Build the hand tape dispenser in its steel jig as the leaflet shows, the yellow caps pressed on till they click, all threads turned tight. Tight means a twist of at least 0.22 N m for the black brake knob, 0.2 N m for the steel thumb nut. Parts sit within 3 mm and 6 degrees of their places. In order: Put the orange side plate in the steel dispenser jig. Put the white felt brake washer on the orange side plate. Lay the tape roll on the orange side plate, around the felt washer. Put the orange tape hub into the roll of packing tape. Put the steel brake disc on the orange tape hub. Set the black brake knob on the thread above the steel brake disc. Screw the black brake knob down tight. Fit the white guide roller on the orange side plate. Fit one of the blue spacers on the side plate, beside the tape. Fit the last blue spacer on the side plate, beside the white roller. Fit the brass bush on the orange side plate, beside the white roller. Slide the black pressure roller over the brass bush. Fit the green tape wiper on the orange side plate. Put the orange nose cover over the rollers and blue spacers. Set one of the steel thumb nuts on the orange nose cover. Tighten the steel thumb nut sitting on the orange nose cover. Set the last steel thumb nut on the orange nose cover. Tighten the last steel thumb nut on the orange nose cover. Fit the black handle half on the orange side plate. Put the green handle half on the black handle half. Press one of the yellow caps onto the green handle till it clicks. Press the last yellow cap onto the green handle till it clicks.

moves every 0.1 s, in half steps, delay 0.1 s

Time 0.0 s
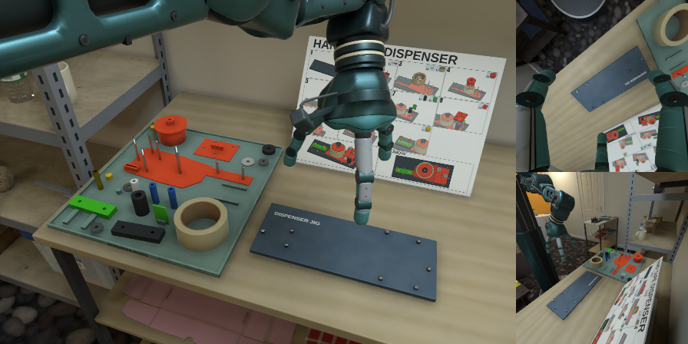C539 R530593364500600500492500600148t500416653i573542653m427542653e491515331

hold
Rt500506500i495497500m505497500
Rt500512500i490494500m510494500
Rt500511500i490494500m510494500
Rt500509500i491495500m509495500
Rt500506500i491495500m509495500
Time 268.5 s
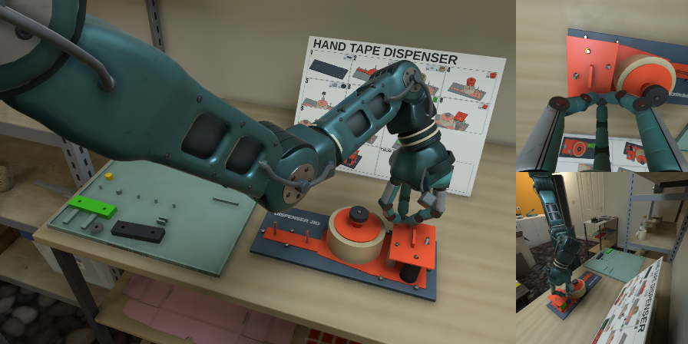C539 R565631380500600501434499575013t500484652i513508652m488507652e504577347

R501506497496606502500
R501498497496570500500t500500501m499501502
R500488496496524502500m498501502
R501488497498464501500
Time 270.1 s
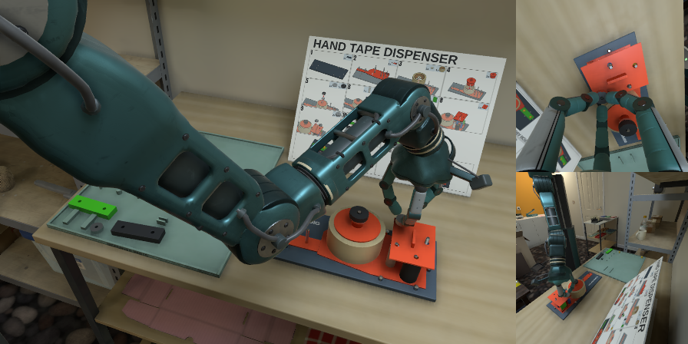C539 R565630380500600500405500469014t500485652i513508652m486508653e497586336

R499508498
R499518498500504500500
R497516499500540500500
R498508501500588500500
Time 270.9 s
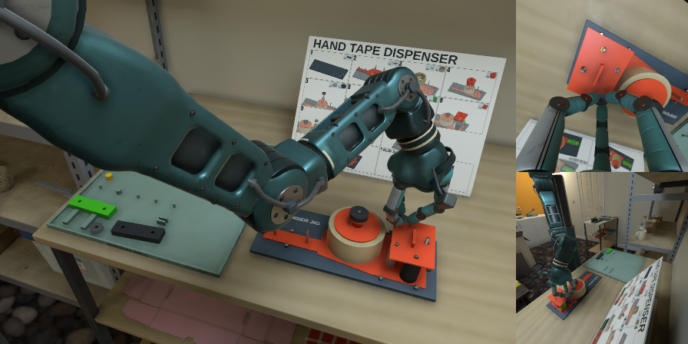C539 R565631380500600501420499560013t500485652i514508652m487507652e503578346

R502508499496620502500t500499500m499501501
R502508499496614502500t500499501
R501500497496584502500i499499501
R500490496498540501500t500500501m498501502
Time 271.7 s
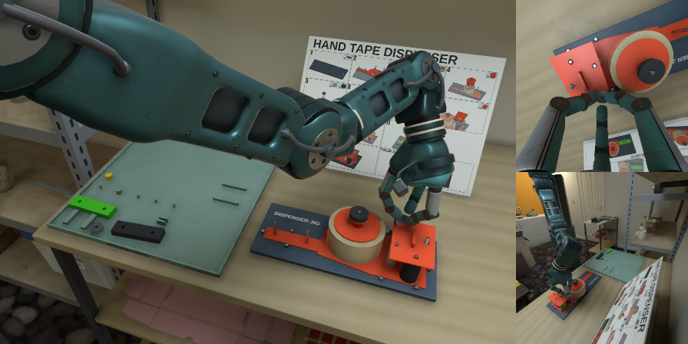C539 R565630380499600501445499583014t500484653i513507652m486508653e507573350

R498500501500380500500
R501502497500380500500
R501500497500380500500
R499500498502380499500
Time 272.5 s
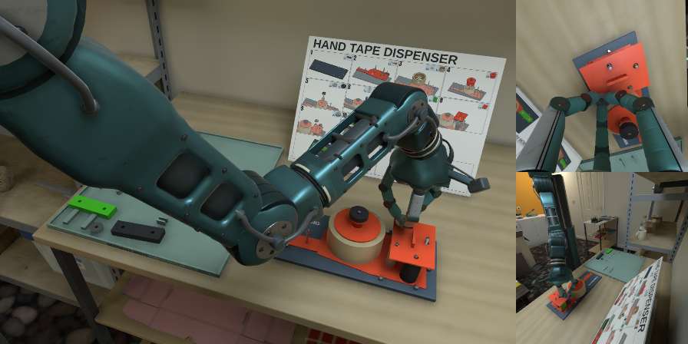C539 R565631380500600500404500471014t500484653i513508652m487507652e497587335

R500510500500612500500
R501508502498622501500t500501499
R500508500498624501500i500500501
R502508499498624501500m498501502
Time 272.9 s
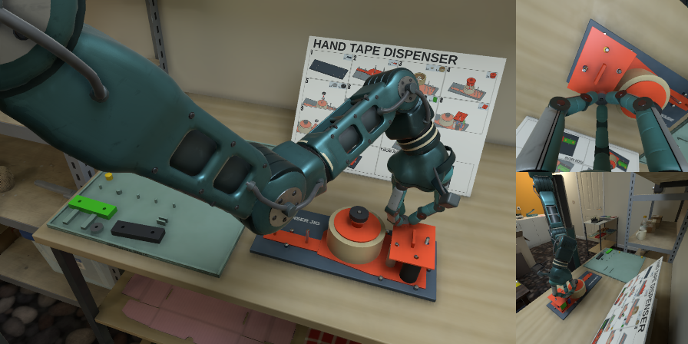C539 R565631380499600501412499547014t500484653i513508652m488507651e500582343

R502508499498620501500
R502508499496614502500t500502499
R501504497496594502500m497502502
R500494496496552500500
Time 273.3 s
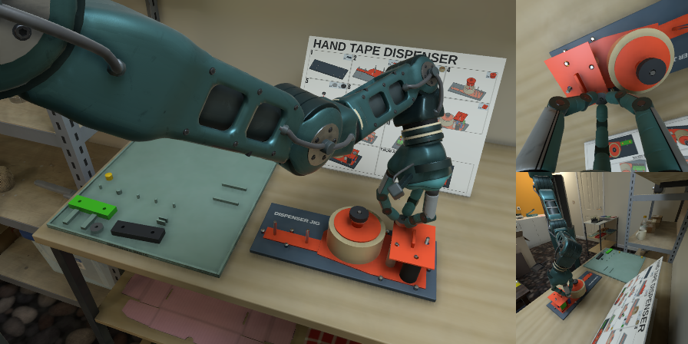C539 R565631381500600501475499597013t500484652i514508653m488507652e511567353

R500488496498500501500m496502503
R499490498498440501500t500501500m498501501
R497496499500398500500t500499501m500500499
R497498499500382500500m502499499
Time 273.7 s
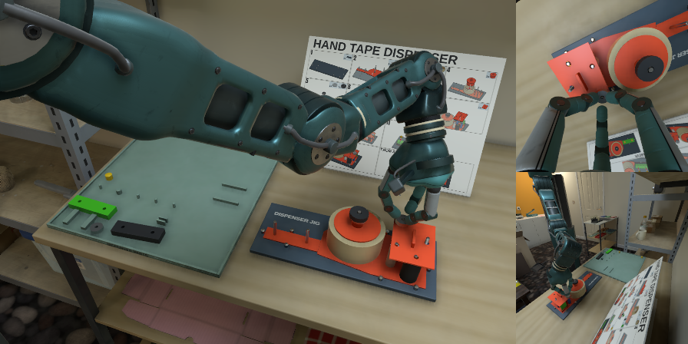C539 R565630380499600500460499592015t500486652i514508653m485509654e511567353

R499498498500380500500i500500499
R499500498499378498500
R501502497499378498500
R499502498500380500500
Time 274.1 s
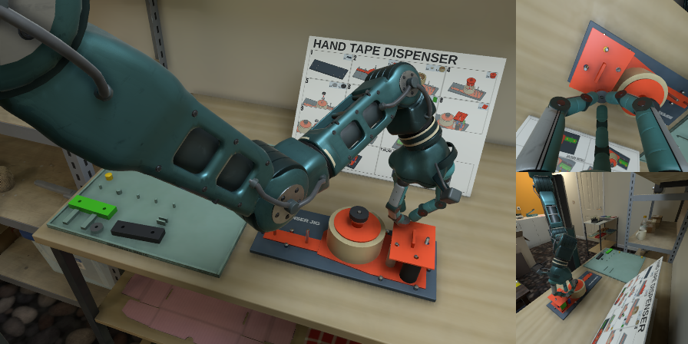C539 R565630380499600500404499527014t500485653i513508652m487508653e501581343

R501504497502398499500
R501512497502444499500
R499518498500500500500
R498514501501562502500
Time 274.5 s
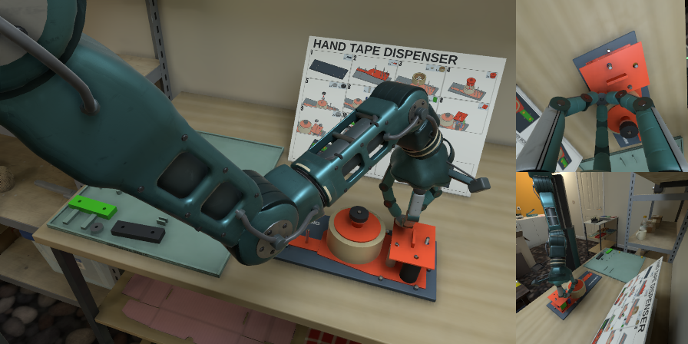C539 R565631380500600500404500471014t500485653i513508652m487508653e497587335

R500510500501604502500
R500508500498620501500
R502508499498624501500i500500501
R502508499498624501500
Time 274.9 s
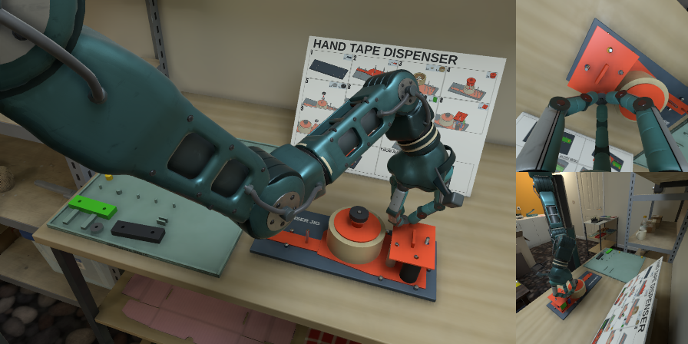C539 R565632380500600502414499551014t500484653i514508652m488507652e501580344

R502508499496622500500t500501500m498501501
R502508499496616502500i499500500
R501506497496604502500t500501499
R500496496496566502500m497502501
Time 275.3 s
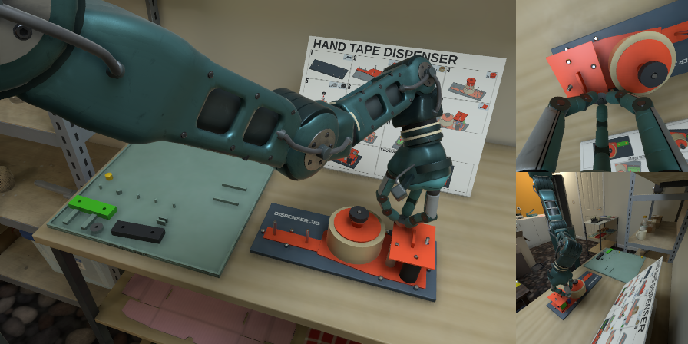C539 R565632380500600501471499596014t500484653i514508653m488507652e510569352

R499488498498518501500
R500490500500456500500
R497494499500406500500t500500501m501500500
R495498496498384501500
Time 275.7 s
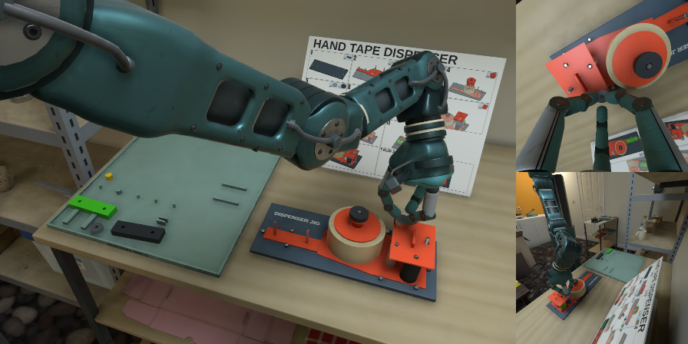C539 R565630381500600501466499594015t500485652i513508653m485509653e512566353

R498498496499380498500
R501500497499380498500
R501502497500380500500
R499502498500380500500
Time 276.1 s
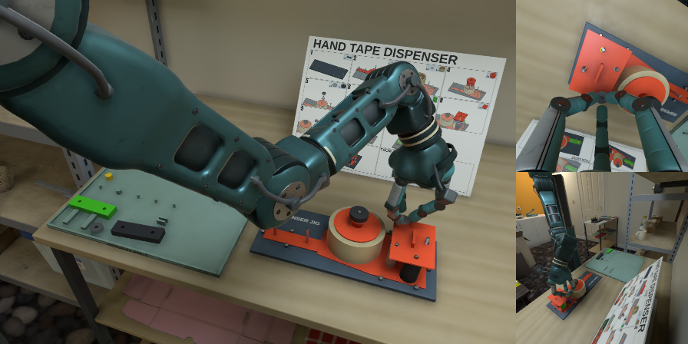C539 R565630380499600500406500533014t500485653i513508653m486508653e501581344

R499500498502388499500
R500498500502428499500
R502500499
R500502500500496500500
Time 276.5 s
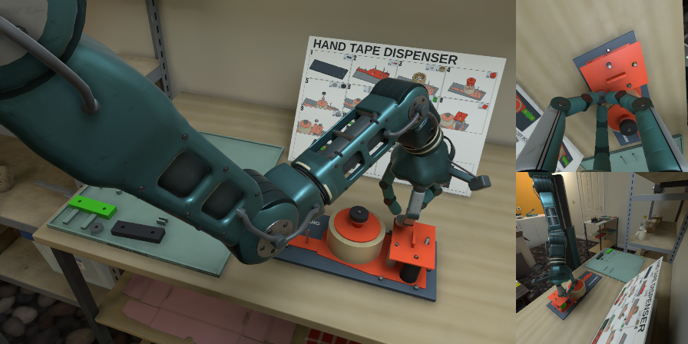C539 R565630380500600500405500469014t500485653i513508653m486508653e497586336

R500502500
R500502500
R500510500
R499518498500508500500
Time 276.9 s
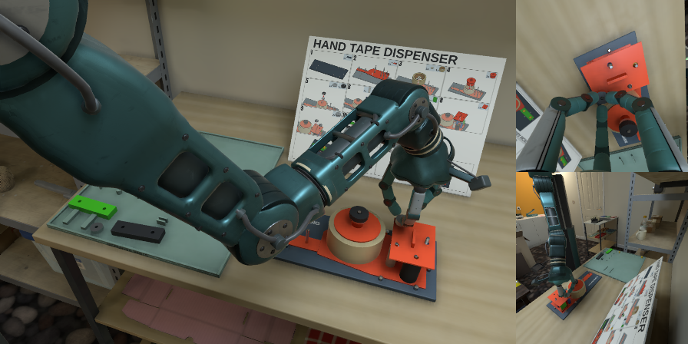C539 R565630380500600500405500469014t500485653i513508653m486508653e497587335

R499514498501550502500
R498510501501594502500
R499510503498618501500
R499510503498622501500i501501501
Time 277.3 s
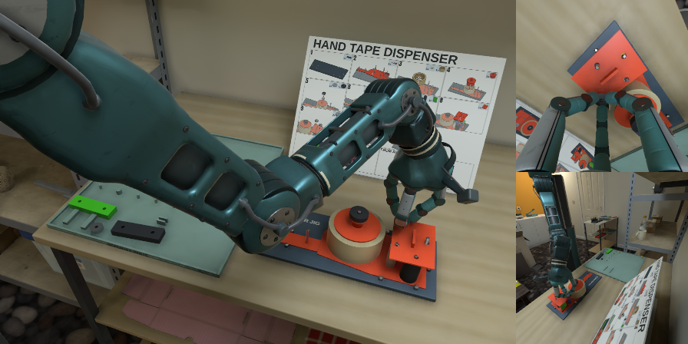C539 R565631380500600501401500514014t500485653i513507652m486508653e498585338

R501510502498622501500
R501508502498622501500m501500500
R501508502498616501500t500499499
R503508501498608501500
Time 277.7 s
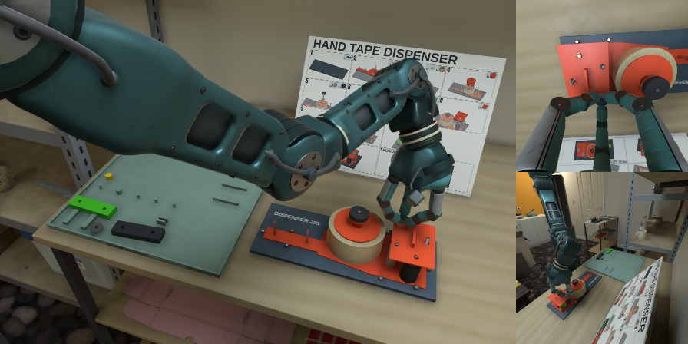C539 R565632380500600501457499590014t500485653i513507652m487508652e509570351

R502500499498578501500
R502492499
R500490500498476501500
R500492500498422501500t500501501
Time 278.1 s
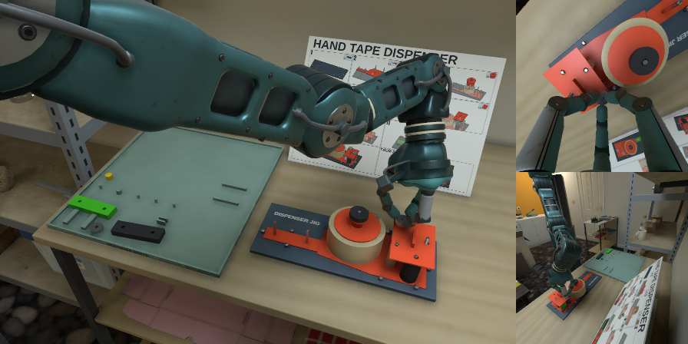C539 R565631380500600501487499599015t500484652i514508653m487508653e514562354

R496496497500392500500
R496498497500382500500
R497500499500378500500
R500502500500378500500
